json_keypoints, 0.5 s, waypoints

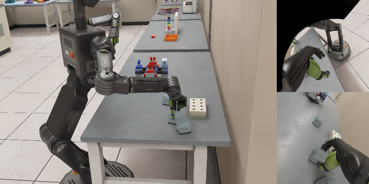R 246 -535 899, 0 0 -100, 81 59 1, 44, tips 15 15 124, 24 74 126, 6 75 125, -10 40 66, -21 40 59. L 386 359 1045, 0 0 -100, 67 74 0, 55, tips 15 -12 124, 24 -81 125, 6 -82 126, -10 -40 66, -22 -39 59. Base. Camera -639 -1641 1606, 48 79 -38, 84 -54 -5
{"right": {"points": [245.7, -535.2, 1019.5, 220.4, -553.5, 899.3, 271.9, -515.9, 899.7], "thumb": [14.7, 15.4, 124.3], "index": [23.8, 73.6, 125.8], "middle": [6.4, 74.8, 125.2], "ring": [-10.1, 40.1, 65.9], "little": [-21.1, 39.5, 59.3]}, "left": {"points": [385.5, 359.4, 1165.1, 410.8, 386.7, 1045.0, 360.5, 331.2, 1045.1], "thumb": [15.2, -11.7, 124.4], "index": [23.9, -81.4, 125.4], "middle": [5.9, -81.8, 125.7], "ring": [-10.0, -40.1, 66.0], "little": [-21.7, -39.3, 59.3]}, "base": [0.0, 0.0, 0.000]}

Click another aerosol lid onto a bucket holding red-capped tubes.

{"right": {"points": [246.1, -535.6, 1035.5, 228.0, -547.6, 915.4, 264.4, -521.8, 915.6], "thumb": [20.2, 66.2, 103.6], "index": [21.0, 47.7, 117.4], "middle": [5.1, 48.2, 114.9], "ring": [-10.1, 40.1, 60.6], "little": [-20.1, 39.5, 55.9]}, "left": {"points": [386.1, 359.6, 1164.7, 411.7, 387.4, 1044.6, 360.7, 331.1, 1044.7], "thumb": [14.5, -11.0, 124.4], "index": [23.9, -82.0, 125.4], "middle": [5.9, -82.3, 125.8], "ring": [-10.1, -40.1, 65.9], "little": [-21.0, -39.5, 58.1]}, "base": [-0.2, 0.1, 0.000]}
